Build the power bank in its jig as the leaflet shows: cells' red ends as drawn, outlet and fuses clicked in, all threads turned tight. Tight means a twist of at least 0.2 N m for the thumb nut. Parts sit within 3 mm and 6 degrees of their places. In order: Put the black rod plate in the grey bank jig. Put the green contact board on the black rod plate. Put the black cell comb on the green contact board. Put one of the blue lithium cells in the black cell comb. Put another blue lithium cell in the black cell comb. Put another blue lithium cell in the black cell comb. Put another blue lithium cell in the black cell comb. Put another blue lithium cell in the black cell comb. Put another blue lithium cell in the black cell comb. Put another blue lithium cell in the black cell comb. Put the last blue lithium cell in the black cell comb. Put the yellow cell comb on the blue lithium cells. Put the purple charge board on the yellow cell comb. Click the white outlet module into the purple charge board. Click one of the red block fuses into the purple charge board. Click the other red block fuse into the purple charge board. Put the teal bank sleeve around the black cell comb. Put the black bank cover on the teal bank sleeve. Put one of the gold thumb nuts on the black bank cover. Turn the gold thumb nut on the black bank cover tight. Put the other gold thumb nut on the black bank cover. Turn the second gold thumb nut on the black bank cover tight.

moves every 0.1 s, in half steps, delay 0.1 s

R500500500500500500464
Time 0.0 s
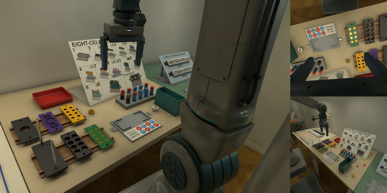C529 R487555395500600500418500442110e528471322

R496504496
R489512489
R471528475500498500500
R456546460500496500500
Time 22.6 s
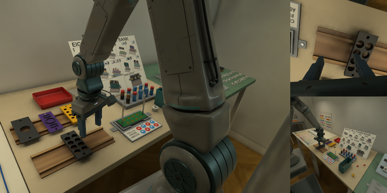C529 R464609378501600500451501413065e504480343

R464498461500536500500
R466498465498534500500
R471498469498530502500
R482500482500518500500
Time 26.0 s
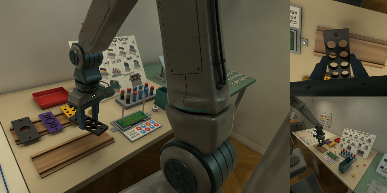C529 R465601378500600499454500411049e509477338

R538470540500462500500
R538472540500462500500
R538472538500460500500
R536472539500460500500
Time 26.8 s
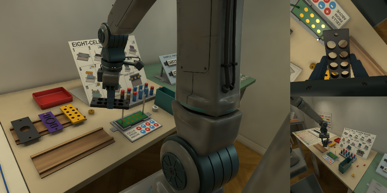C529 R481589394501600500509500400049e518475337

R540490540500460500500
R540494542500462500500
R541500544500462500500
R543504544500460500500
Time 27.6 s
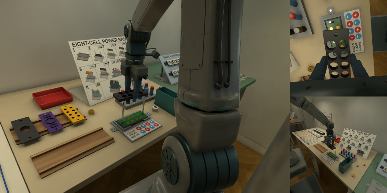C529 R497588411501600500561499421049e522476345

R511516513500490500500
R504506504
hold
hold
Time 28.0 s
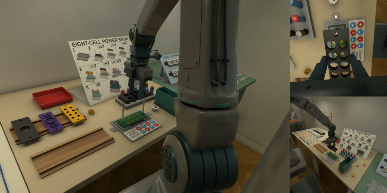C529 R500591415501600500568499427049e522478349

R500504500502500500500
R500510500
R500512498
R500512498
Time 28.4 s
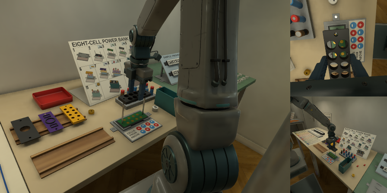C529 R500592414501600501568500427049e522478349

R500506500
hold
hold
hold
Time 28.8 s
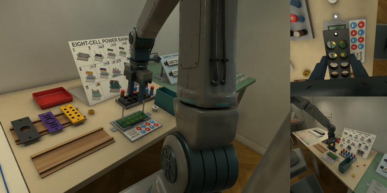C529 R500593414501600500568500427049e522478350

R500518500
R500540500
R500562500
R500572502
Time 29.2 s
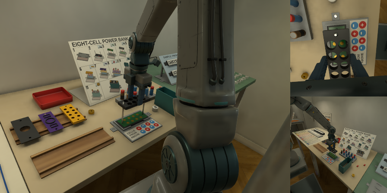C529 R500599414501600500568500427049e521479352

R500572500
R500566500
R500548500500500500500e481520532
R500532500
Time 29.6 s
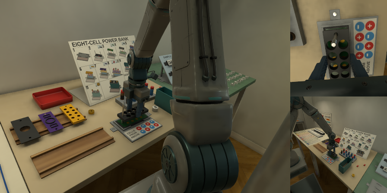C529 R500613414501600500568500427049e518484362

R498520500
R500518500
R500510500
hold
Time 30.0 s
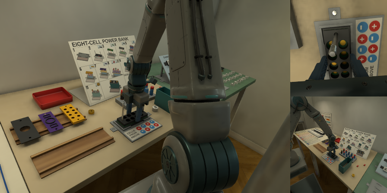C529 R500617414501600500568500427049e516487366

hold
R500500500500500500510
R500500500500500500509
hold
hold
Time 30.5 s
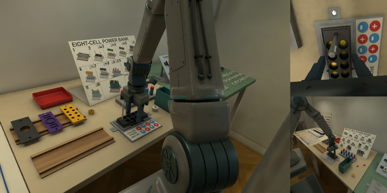C529 R500617414501600500568500427058e516487366

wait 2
R500476500
R498448504
R490424519
R480422542500500500471
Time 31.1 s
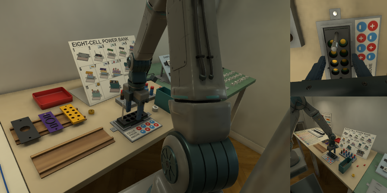C529 R500613415501600500568500427058e517485363

R473444573
R474472595
R497490609
R525492610
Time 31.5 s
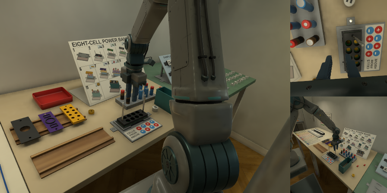C529 R496601428501600500568500427029e517485364

R545490604500500500500
R548490596
R540494576
R530494555
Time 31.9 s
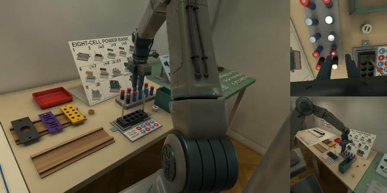C529 R503599450501600499568499427029e519494377

R515496529
hold
hold
hold
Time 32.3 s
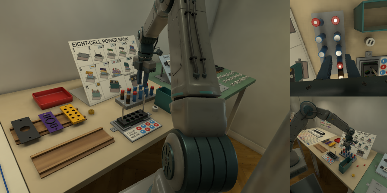C529 R507598457501600500568499427029e521498381

R500522500
R500542500
R500552500
R500544500
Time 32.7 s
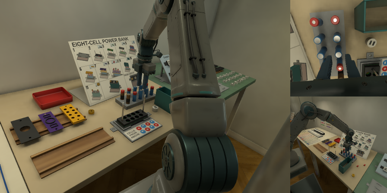C529 R507602457501600500568499427029e521499382

R500526500
hold
hold
R500498500500500500472
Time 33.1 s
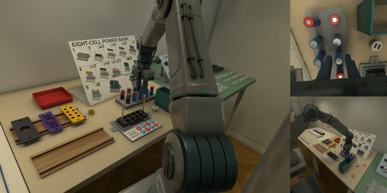C529 R507609457501600500568499427029e520501385

R500500500
hold
hold
hold
hold
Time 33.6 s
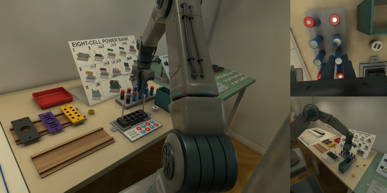C529 R507608457501600500568499427017e520501385

R500480500
R500456498
R499426494
R498416482e498460456
R497426452e498450440
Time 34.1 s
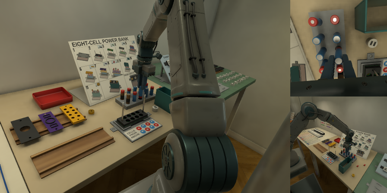C529 R507600457501600500568499427017e521498381

R494450420
R494468402
R494478398
R496482400
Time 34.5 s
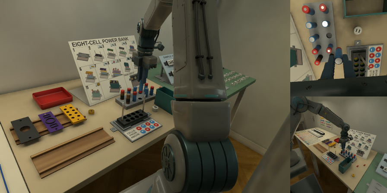C529 R506589443501600500568500427017e521487367

R497486408
R497498434
R498510462
R498512484
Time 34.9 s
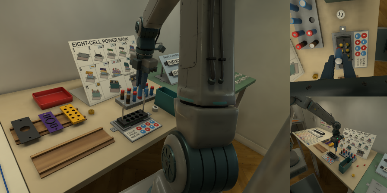C529 R505586424501600500568500427017e523479353

hold
hold
hold
R498516502
